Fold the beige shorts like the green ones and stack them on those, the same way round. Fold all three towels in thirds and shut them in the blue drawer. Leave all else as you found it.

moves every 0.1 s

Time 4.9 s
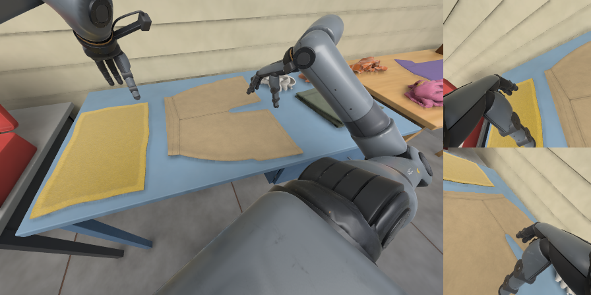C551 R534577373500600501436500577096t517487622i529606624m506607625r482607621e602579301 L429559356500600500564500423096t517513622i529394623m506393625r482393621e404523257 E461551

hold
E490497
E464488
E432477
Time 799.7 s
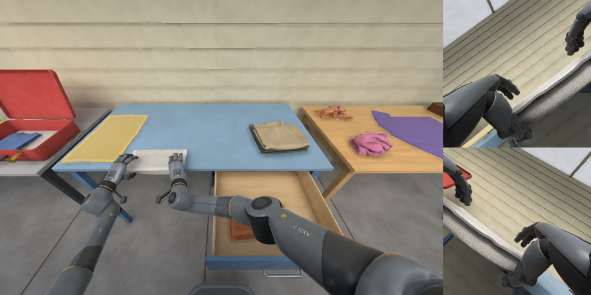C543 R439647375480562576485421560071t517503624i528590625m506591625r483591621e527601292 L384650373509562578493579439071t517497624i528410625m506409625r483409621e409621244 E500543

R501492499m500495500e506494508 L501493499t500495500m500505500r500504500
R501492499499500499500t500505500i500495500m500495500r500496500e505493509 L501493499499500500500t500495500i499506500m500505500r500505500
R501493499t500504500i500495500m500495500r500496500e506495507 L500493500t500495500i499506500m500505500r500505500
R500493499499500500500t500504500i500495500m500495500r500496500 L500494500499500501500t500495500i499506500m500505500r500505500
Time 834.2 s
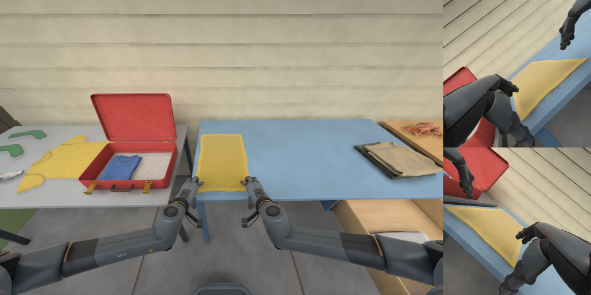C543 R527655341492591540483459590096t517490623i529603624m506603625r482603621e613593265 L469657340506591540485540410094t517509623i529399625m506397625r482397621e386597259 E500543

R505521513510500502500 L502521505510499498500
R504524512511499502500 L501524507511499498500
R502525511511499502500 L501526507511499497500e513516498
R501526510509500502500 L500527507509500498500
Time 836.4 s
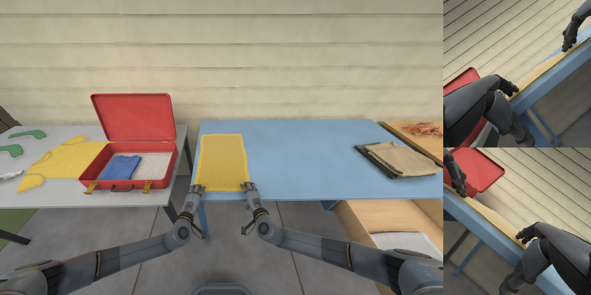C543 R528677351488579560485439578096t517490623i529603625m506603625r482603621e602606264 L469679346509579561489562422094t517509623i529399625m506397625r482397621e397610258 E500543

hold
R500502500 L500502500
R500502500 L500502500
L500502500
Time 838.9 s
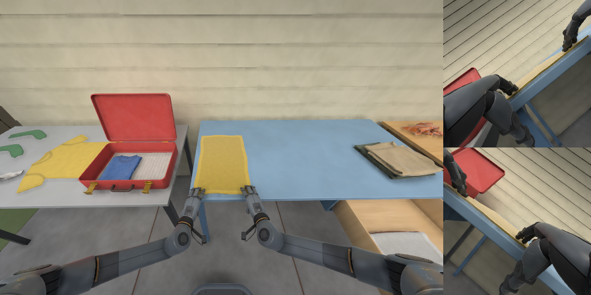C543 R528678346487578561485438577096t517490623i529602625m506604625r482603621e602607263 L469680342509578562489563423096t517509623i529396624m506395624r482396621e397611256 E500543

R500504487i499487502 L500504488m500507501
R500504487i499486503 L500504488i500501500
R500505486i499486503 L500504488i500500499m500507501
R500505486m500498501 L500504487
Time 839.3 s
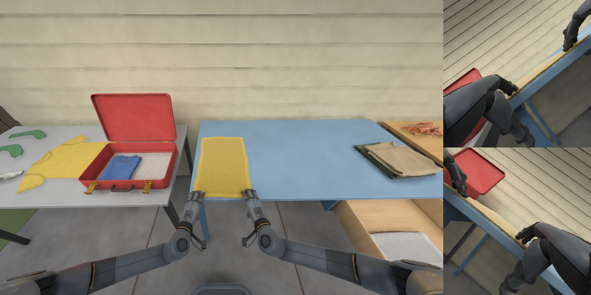C543 R528678341487578561485437577095t517490623i529601625m506602624r482603621e603607260 L469680337509578562489563423096t517509623i529396624m506395624r482397621e396611254 E500543

R501505487 L500504487i500500499m500508501
R501505487 L500504488
R500505486 L500504488i500499499
R500505487 L500504489i500499499m500508501
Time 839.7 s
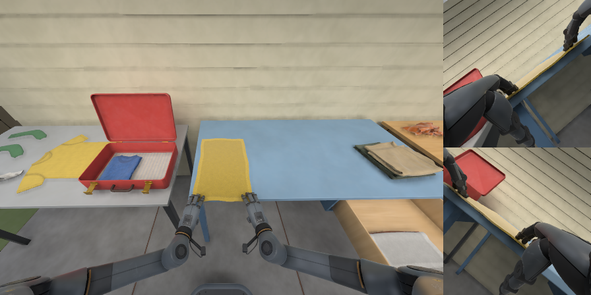C543 R528678336487578561485437577094t517490623i529601625m506603625r482603621e604607257 L470680332509578562488563423096t517509623i529396624m506396624r482397621e395611251 E500543

Rm500498500 L500504492i500499499
R500505496 Li500498499m500509502
hold
Rm500499500 Li500498498
R501504499499499499500t500506501i499494502m500496500r500497500 L500504500t500496501i500501500m500504501r500504500
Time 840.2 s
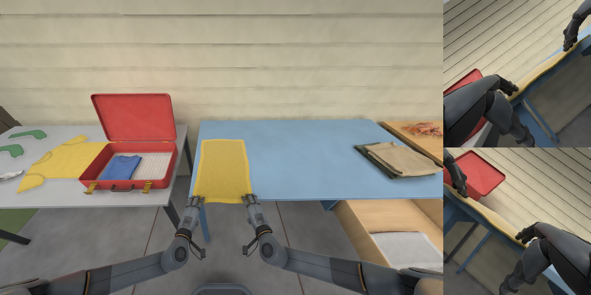C543 R528678335487578561485437576094t517491623i528600625m506602625r482603621e605607257 L470680331509578562488563423096t517509623i529396624m506396625r482397621e395611250 E500543

R501502500500499499500t500508501i500499500m500495500r500495500 L500501501499501499500t500494500i500504500m500501500r500505500
R500499502501500500500i500501500r500495500 L500498503501501499500t500494500m500501500r500505500
R500496504502500500500t500505500m500495500r500495500 L500496505502500500500t500496500m500499500r501506500
R500494505503500500500t500504500m500495500r500495500 L500495505503500499500t500496500i500502499m500499500r501506500
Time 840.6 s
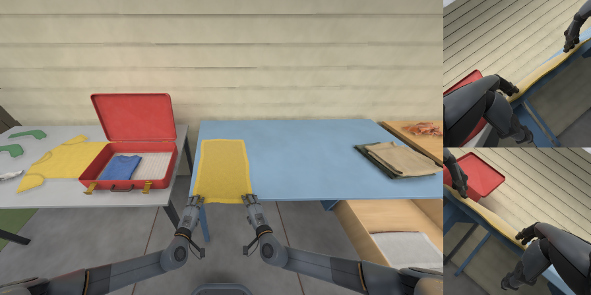C543 R528677335487576563485435575085t517499624i529602625m506598625r483597621e605606256 L470679332510576564488565425087t517502624i528402626m506396625r483403621e395610250 E500543

R500494505503500501500t500504500m500495500r500495500 L500495505503500499500t500495500i500500499r500505500
R500496505503500501500t500504500i500501500m500495500r500495500 L500496505503500499500r501506500
R500497505503500500500t500504500m500495500r500495500 L501497506503500499500t500495500i500502499r501506500
R499497505504500500500t500504500m500495500r500495500e498500506 L501498506503500500500t500495500i500504500r501506500
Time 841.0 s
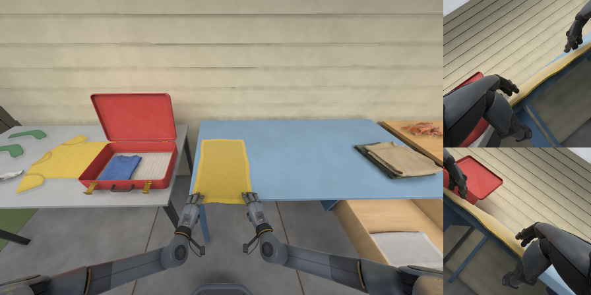C543 R528675338487573567485432572077t517503624i529602625m506592625r483591621e605607257 L470677335511573567489568428081t517497624i528403625m506396625r484410621e395611252 E500543

R499497505504500501500t500504500m500495500r500495500 L501497506504500500500t500495500i500504500r500505500
R499498505503500501500t500504500m500495500r500495500 L500497506504500499500t500495500i500505500r500505500
R500498505503500501500t500504500m500495500r500495500 L500498506503500499500t500496500r500505500
R500498505504500500500m500495500r500495500 L500498506503500499500t500496500i500504500r500505500
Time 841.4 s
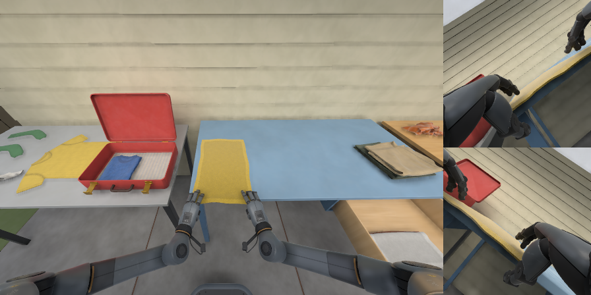C543 R528674340486569571486428568069t517508624i529601625m506586625r484585621e604607259 L470676337511569571490572431073t517492624i528409625m506396625r484416621e396611253 E500543

R500498505504500500500t500503500m500495500r500495500 L500498506503500499500t500496500i500504500r500505500
R500498505503500501500t500503500m500495500r500495500 L500498506503500500500t500496500i500505500r500505500
R500498505503500501500t500503500m500495500r500495500 L500498506504500500500i500504500r500505500
R499498505503500500500t500503500m500495500r500495500 L500498506503500499500t500497500i500505500r500505500
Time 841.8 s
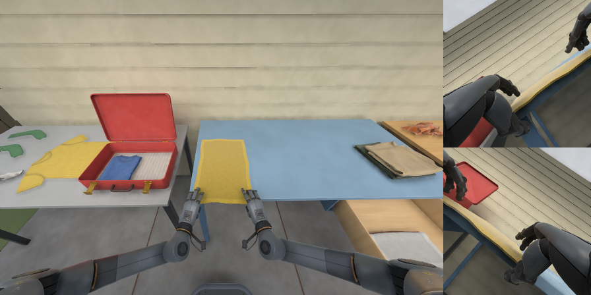C543 R528673342485565574487424564063t517511624i529601625m506580625r485579621e602608260 L470675340512565575490576435066t517487624i527414625m506396625r485422621e398612255 E500543

R499498503502500500500t500503500m500495500r500495500 L500498503502500499500t500497500i500505500r500505500
Rt500503500m500495500r500495500 L500498500i500505500r500505500e500498504
R501498499t500503500m500495500r500495500 Lt500498500i500505500r500505500
R501498499t500503500m500495500r500495500 L500498500t500498500i500505500r500505500
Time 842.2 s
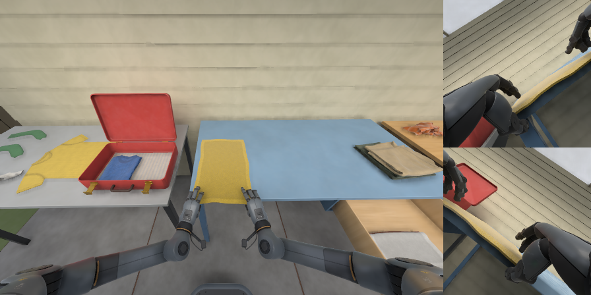C543 R528672343485564575487423563056t517514624i529601625m506574625r485573621e602608261 L470674341512564576491577437060t517485624i527420625m506396625r485428621e398611256 E500543

R500498500t500503500m500495500r500495500 L500498500t500497500i500505500r500505500
R500498500t500503500m500495500r500495500 L500498500i500505500r500505500
R500498499t499503500m500495500r500495500 L500498500t500497500i499505500r500505500
R500498499t499503500m500495500r500495500 L500497499i499506500r500505500
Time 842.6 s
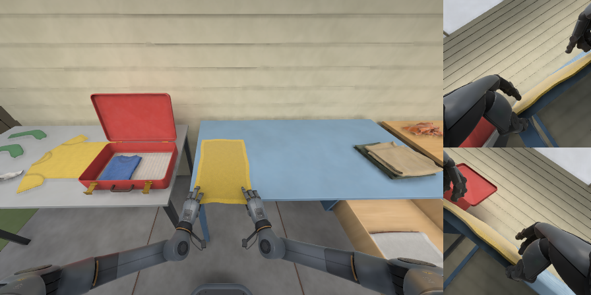C543 R528671343485564575487423563050t517518624i529601625m506567625r486567621e603607260 L470673341512564576491577437054t517482624i526426625m506396625r486435621e397611256 E500543

Rt500503500m500495500r500495500 Lt500497500i499505500r500505500
R500499499t500504500m500495500r500495500 L499499499t500497500i499506500r500505500
R500499499t500504500m500495500r500495500 L499499499i499506500r500505500
R501499499t500504500m500495500r500495500 L500499498t499497500i499506500r500505500
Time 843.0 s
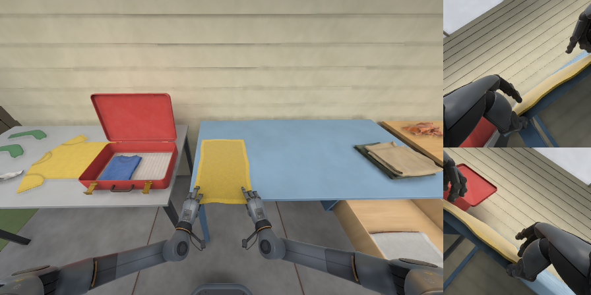C543 R528671343485564575487423563043t517522624i529601625m506561625r486561621e603607260 L470673340512564576491577437048t517479624i525433625m506396625r486441621e397611255 E500543

R501499499t500504500m500495500r500495500 L500499498t499497500i499506500r500505500
Rt500504500m500495500r500495500 Lt500497500i499506500r500505500
R500500499t500505500m500495500r500495500 L499501499t500496500i499506500r500505500
R500501499t500504500m500495500r500495500 L499502498t500496500i499506500r500505500
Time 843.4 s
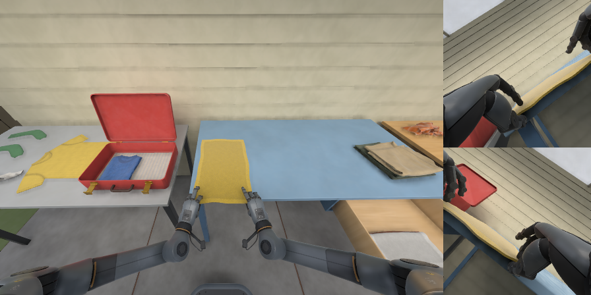C543 R528670342485564575487423563035t517526624i529601625m506555625r487555621e603607260 L470673340512564576491577437041t517476624i525441625m506396625r487447621e396611255 E500543

R500501499t500504500m500494500r500495500 L500502498t500496500i499506500r500505500
Rt500505500m500494500r500495500 Lt500496500i499507500r500505500
Rt500505500r500496500 L500501499t500496500i499507499
Rt500505500m500495499 Lt500496500i499508498
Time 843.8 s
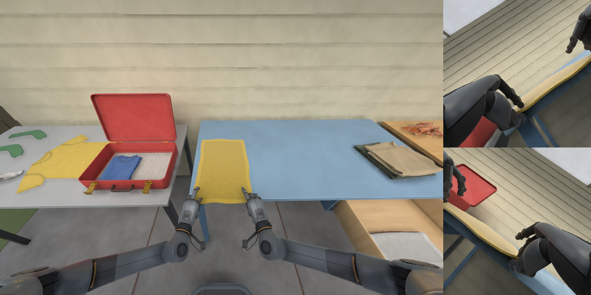C543 R528670342485564575487423563029t517531624i529601625m506552626r487549621e603607260 L470673339512564576491577437033t517471624i524446626m506396625r487449622e397611255 E500543

Rt500506500m500497499 Lt500496500
Rt500506499m500497498 Lt500496500
Rt500507499 Lt500495500i500502499
Rt500507499 Lt500495500
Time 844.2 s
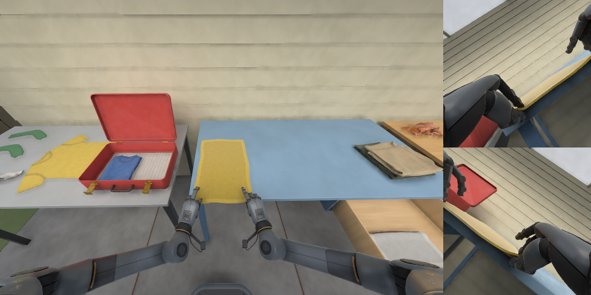C543 R528670342485564575487423562025t517535624i529601625m506552626r487548621e603607260 L470673339512564576491577437029t517467624i524449625m506396625r487450622e396611255 E500543

Lt500494500
Rt500506499 Lt500494500
Rt500507499m500496498 Lt500493499i500502499
Rt500504499i500501500r499506500 Lt500492499
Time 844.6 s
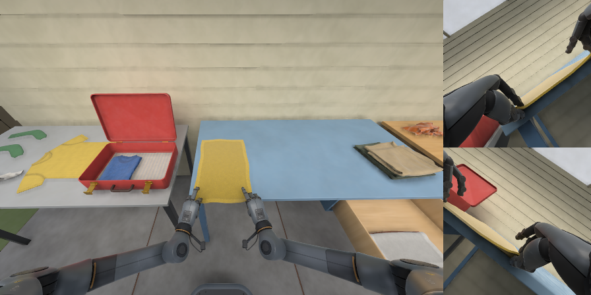C543 R528670342485564575487423562023t516537624i529601625m506553627r487548621e603607260 L470673339512564576491577437026t516464625i524446626m506396625r487450622e396611255 E500543

Rt502515495i500494502m500492496r498522500 Lt500495499i500504499r500498499
Rt503525489i499486502m500488494r498520500 Lt502485494i499511496m500504500r498479498
Rt504530486i499483503m500486493 Lt503475489i499518493m500508500
Rt504527487 Lt504470486i498521491m500510501
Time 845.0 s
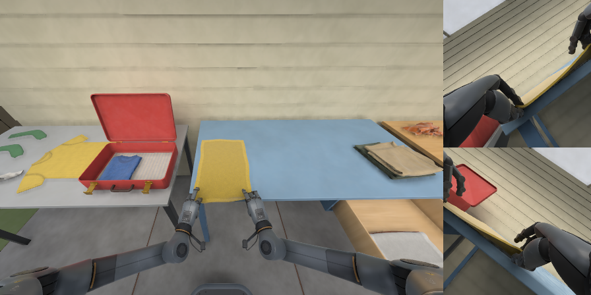C543 R528671342485564575486423563009t518546622i527589627m506555627r486568621e603607260 L470673339512564576491577437020t516459623i524446626m506399625r486434621e397611255 E500543

Rt503521489
Li498522491r500503500
Ri500499500 Lt506475488i498523490m500502500r500503500
Rt500515492
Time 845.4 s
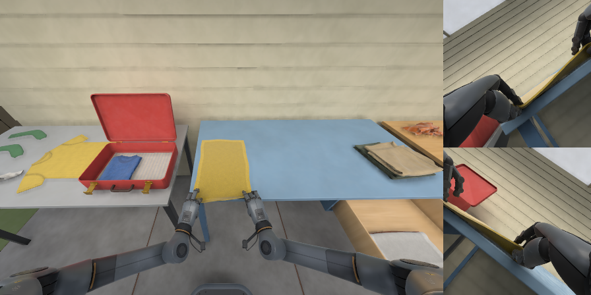C543 R528671342485564575487423563000t520553619i527584628m506556627r485569621e603607260 L470673339512564576491577437012t514455622i524445626m506406626r485432621e396611255 E500543

Li498523490m500502500r500503499
Rt500513493 Lt506475488i498524490
hold
Lt507474488
Lm500501500r500501500
hold
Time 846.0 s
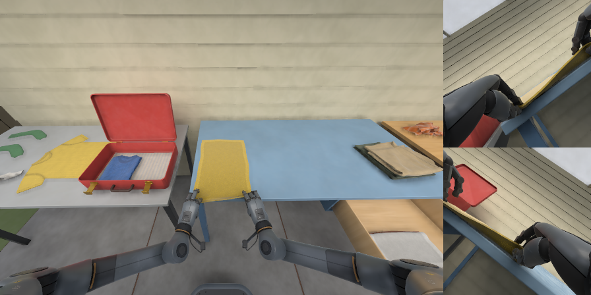C543 R528671342485564575487423563000t521554619i527583628m506555627r485569621e603607260 L470673339512564576491577437010t514454622i524446626m506409626r486435620e396611255 E500543

Lt507474487m500502499
Lr500501500
Lt507473488
hold
Lr500501500
Lt507472487m500501500
hold
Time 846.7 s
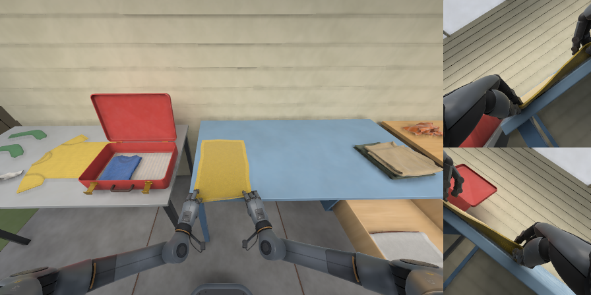C543 R528671342485564575487423563000t521554619i527583628m506555627r485569621e603607260 L470673339512564576491577437008t513452623i524445626m506410625r486436620e396611255 E500543

hold
Lm500501500r500501500
hold
Rt499510494m500485493 Lt508476489i498522491m500501500
R500499500t498498499i500496499m500494495r500501500 L500500501t507490495i499508497m500506500r500497501
R500498501t496479504i499492498m500510499 L500499502t505513501i501492500m500513500r499494501
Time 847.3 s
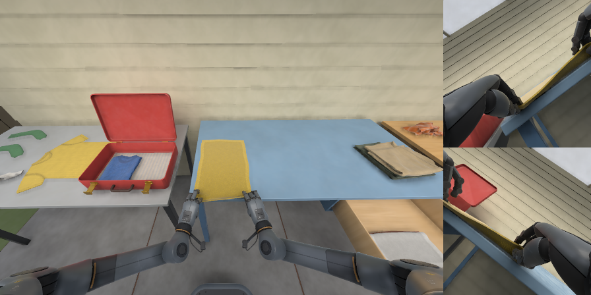C543 R528670342485564575487423563000t521554618i527580628m506556627r485570621e603607260 L470673339512564576491577437005t511452622i524446626m506415625r486436620e397611255 E500543

Rt497474505i499492498m500513499r500502500 L500498503t506521501i501489499m500515500r499492501
R500498501t495467506i499493498m500513499 L500498503t505521501i502482499m500512500
R500497501t497477502i500495498m500510498 L500497502t504522500i502483499
R500497501t499490501m500505499 L500497502t501511500i501492499
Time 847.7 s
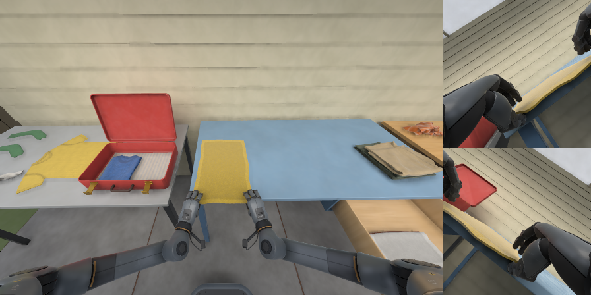C543 R528669342485564575487423563032t516522623i526571625m506570624r485571621e604607260 L470672340512564576491577437031t517476623i526428625m506429625r485429621e396610255 E500543

R499497501t500498500 L501497502t500505501i500499500
R499498501t500502500 Li500502500
R500499501t500502500 L500499501t499499500
hold
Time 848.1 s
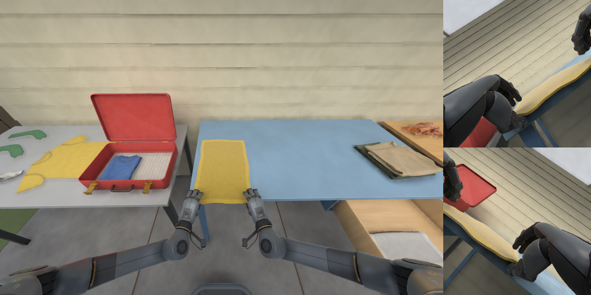C543 R528669343485564575487423563032t517522624i526571624m506571625r485571621e604606260 L470671341512564576491577437033t517478624i526429625m506429625r485429621e396610255 E500543

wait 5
Rt500504500i500497500m500496500r500495500 Lt500496500i500505500m500504500r500504500
R500499501t500505500i500496500m500495500r501494500 L500499501t500495500m500505500r500505500
R501499501t500505500i500496500m500495500r501494500 L499499501i499506500m500505500
R501499501t500505500i500496500m500495500r501494500 L499499501t500496500i499506500m500506500r500505500
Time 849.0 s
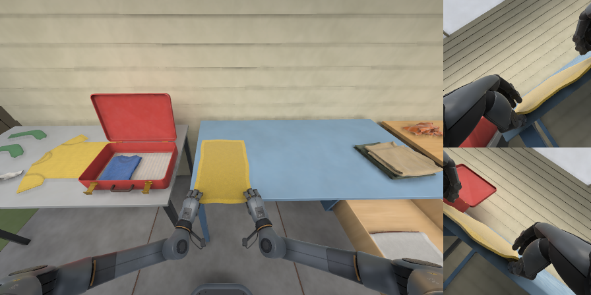C543 R528669343485564575487423563024t517527624i525567624m506567625r486566621e604606260 L470671341512564576491577437024t517474623i525433625m506433625r486433621e396610256 E500543

Rt500504500i500496500m500495500r501494500 Lt500496500i499506500m500506500r500505500
Rt500504500i500496500m500495500r501494500 L500500499i499506500m500506500r500505500
R500500499t500504500i500496500m500495500r501494499 L500500498t500496500i499506500m500506500r500505500
Rt500505500i500496500m500495500r501494499 Lt500496500i499506500m500506500r500505500
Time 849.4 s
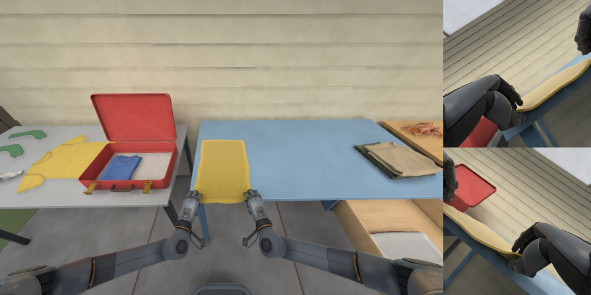C543 R528668343485564575487423563014t517532624i525563625m506561625r486559621e604606260 L469671341512564576491577437013t517470624i525441625m506441625r486439621e396610255 E500543

R500501498t500505500i500495500m500495500r501494500 L500500498t500496500i499506500m500506500r500505500
Rt500505500i500495500m500494500 L500501498t500495500i499507500m500506500r500505500
Rt500505500i500495500m500494500r500495500 Lt500495500i499507499m500506499r500505500
R500500499t500505500i500495500m500494500r501494500 L500501499t500495500i499507498m500506499r500505500
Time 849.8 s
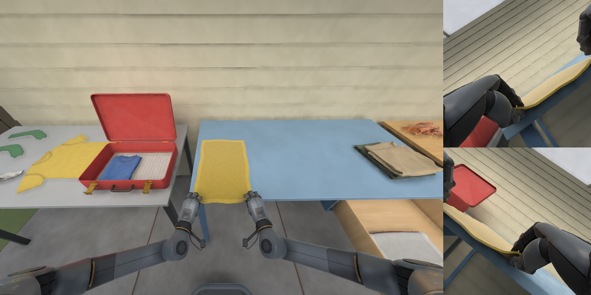C543 R528669343485564575487423563003t517537624i524557625m506555625r487553621e604606260 L469671340512564576491577437001t517465624i524447626m506448625r487445621e396610255 E500543

Rt500506500i499495500m500494500 Lt500494500m500505500r500505500
Rt500507499i499493499m500493499 Lr500505500
Rt500503499i499492499 Lt501486496i499508497m500504498r500505500
Rt500507498i499493498m500496498 Lt503475490i499515494m500508495
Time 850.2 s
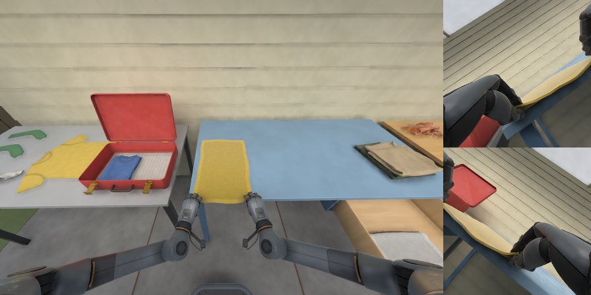C543 R528669342485564575487423563001t516535625i524555626m506551627r487548621e604606260 L469671340512564576491577437000t517465625i524449625m506450626r487451621e396610255 E500543

Rt502519494i499490496m500493496 Lt504467485i498520491m500511494
Rt503530489i499486494m500491495
Rt505537484i499482491m500488493
Lm500510494
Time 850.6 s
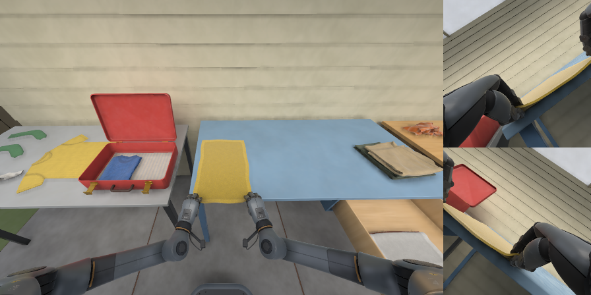C543 R528669342485564575487423563000t515537625i524554625m506552626r487548621e604606260 L469671340512564576491577437000t517463624i524450625m506450626r487453621e396610255 E500543

hold
hold
Rm500487493
R501497499499500500500 L500497499498500501500
R501492498496500499500 L500492499496500501500
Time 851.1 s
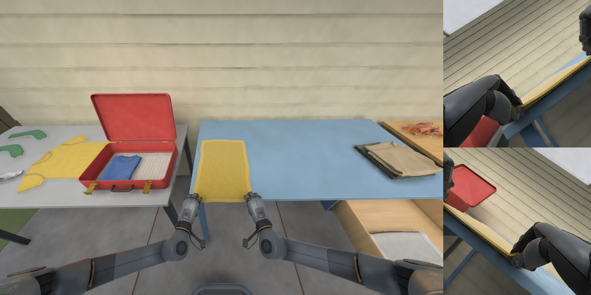C543 R528668342485565575487424563000t514538625i524554625m506552627r487548621e604606259 L469671340512565575490576436000t517463624i524450625m506450625r487453621e395610255 E500543

R500485497493500498500 L500484498493500501500
R501479496490500498500 L500477497490500502500
R501475494487500498500 L501474496488500502500
R501474494486500498500e516480498 L501473495487501502500
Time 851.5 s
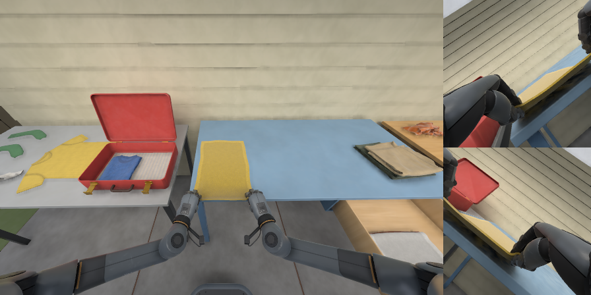C543 R529660340487575564485434574000t514538625i524553625m506552627r487548621e610600257 L470662339510575565489566425000t517463624i524450625m506450625r487453621e390605252 E500543

R500475494486500498500e514479502 L500474495486501502500
R500476496485499497500 L500475496485501502500
R501477496485499497500 L501476496485501502500
R501477496485499498500 L501477496485501502500
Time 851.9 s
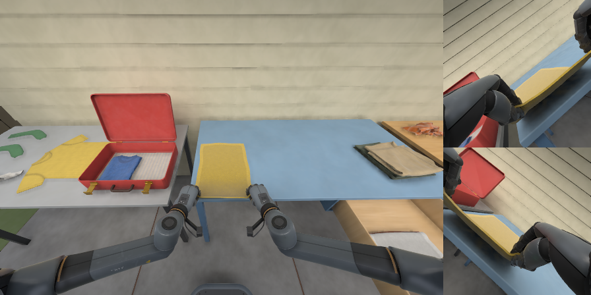C543 R529650337490588546481453586000t514538625i524553625m506552627r487548621e616591259 L470652336509588546486547413000t517463624i524450625m506450625r487453621e385598253 E500543

R501477496485499498500 L501478495484501502500e491480516
R501478496484499498500 L501479495484501502500e492479519
R501479496484499498500 L501480495484501502500
R501480496484500498500 L501480496484501501500
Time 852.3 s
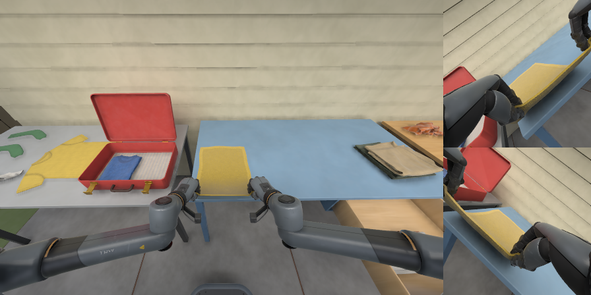C543 R529641335492597524479475594000t514538625i524553625m506552626r487548621e619580264 L470643333508597524484525405000t517462624i524450625m506450625r487453621e381590260 E500543

R501480496484500498500 L501480496484501501500
R501481496484499498500 L501481495484501502500
R501482496484499498500 L502482495484501502500
R501481496484499498500 L502482496484501502500
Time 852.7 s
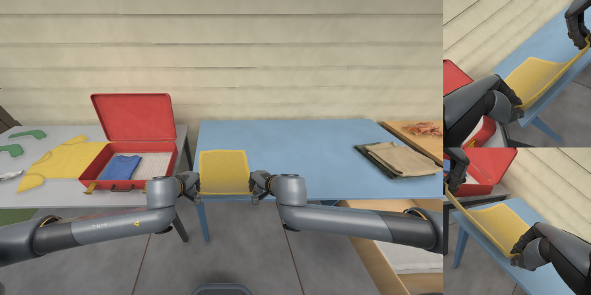C543 R530633332495600501477498597000t514538625i524553625m506552626r487548621e620570270 L471635331506600501482502402000t517462624i524450625m506450625r487453621e381582268 E500543

R501484496486499498500 L501485496486501502500
R500488497489500498500 L501488497489501501500
R500493498492500499500e498489508 L500492498493501501500
R500496499
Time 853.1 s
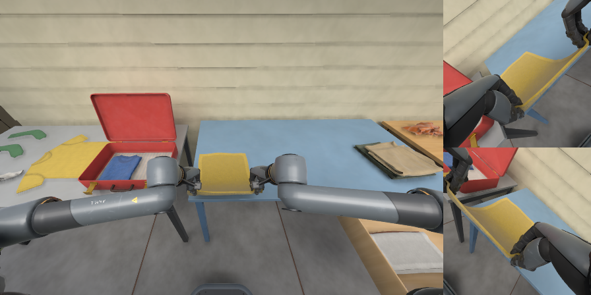C543 R530628330497599484477515596000t514538625i524553625m506552626r487548621e619563274 L471630329505599484481485403000t517462624i524450625m506450625r487453621e382577273 E500543

L500499499499500500500
hold
hold
hold
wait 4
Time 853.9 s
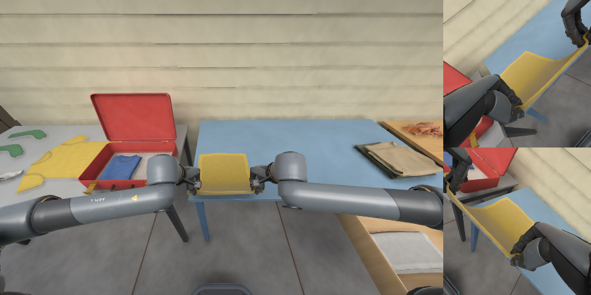C543 R530627330497599483477516596000t514538625i524553625m506552626r487548621e619563274 L471629329505599483481485403000t517462624i524450625m506450625r487453621e382577273 E500543

R500500497497500499500 L500500497497500501500
R500500494494500498500 L500500494494500502500
R501500492491500498500 L500499491490500502500
R501500490488500498500 L499499489488500502500
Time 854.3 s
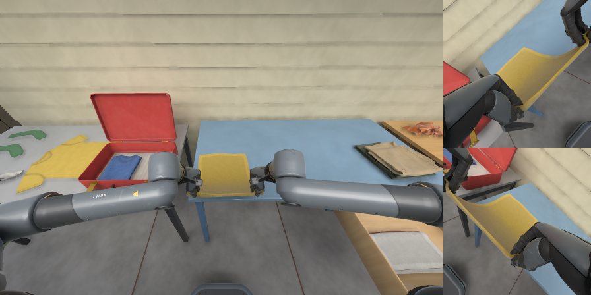C543 R530627327499597476477524594000t514538625i524552624m506552626r487548621e618562276 L472629326503597475482476405000t517462624i524450625m506450625r487453621e383576275 E500543

R500500491489500498500 L500499490490500502500e503493508
R500500493492500498500 L500500493492500502500
R500500496496500498500i499483493 L500500496
hold
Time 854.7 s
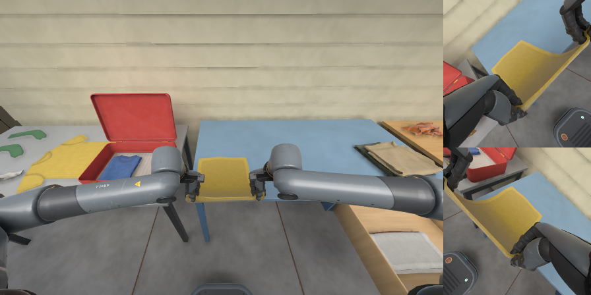C543 R530628324502593464478535591000t514538625i524552625m506552626r487548621e616562278 L472629322501593464483465408000t517462624i524450625m506450625r487453621e384575278 E500543

hold
hold
hold
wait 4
R500502504 L499502504499500500500
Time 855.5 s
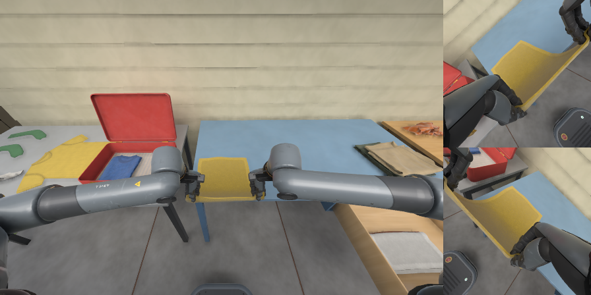C543 R530628324502593464478536591000t514538625i524552625m506552626r487548621e616562279 L472629322501593464482465408000t517462624i524450625m506450625r487453621e384575278 E500543

R500505509499500500500 L499505509
R500509515498500500500 L500509515499500500500
R500511519 L500511519498500501500
R500512520499500500500 L499512521
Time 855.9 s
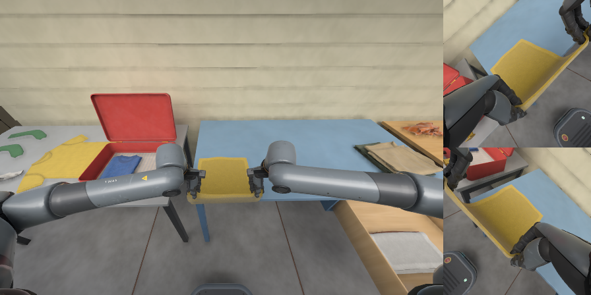C543 R530631330502593462478537590000t514538625i524552625m506552626r487548621e614564282 L472633328500592462483462409000t517462624i524450625m506450625r487453621e386577280 E500543

R501513520498500499500 L499513520499500500500
R500514519 L500513519498500500500
R500514518498500500500 L499513519498500501500
R500515518498500500500 L499514519498500501500
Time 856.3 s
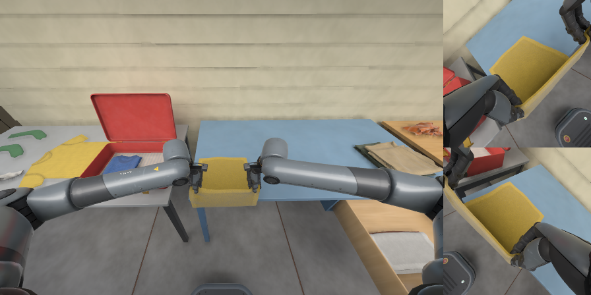C543 R530637338503591459479540589000t514538625i524552625m506552626r487548621e610568287 L471638337500591459483459410000t517462624i524450625m506450625r487453621e390580284 E500543

R500515519498500499500 L500516518
R500515518498500499500 L500516518498500500500
R500515517 L499515518498500500500
R500516517498500500500 L499515518498500500500
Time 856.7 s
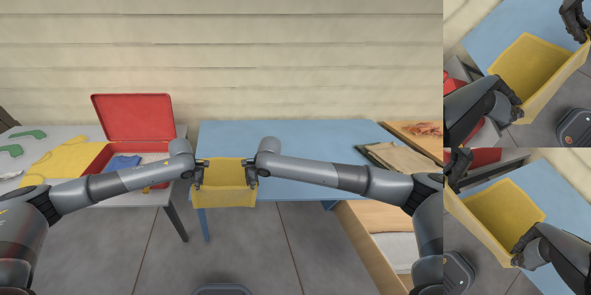C543 R530643345504590456479543588000t514538625i524552625m506552626r487548621e605572291 L471645344499590456483456412000t517462624i524450625m506450625r487453621e395582288 E500543

R500517517 L500516517498500501500
R500517517498500499500 L499517517498500501500
R501517516498500499500 L499517517498500501500
R500517516498500499500e485506511 L500517517498500500500
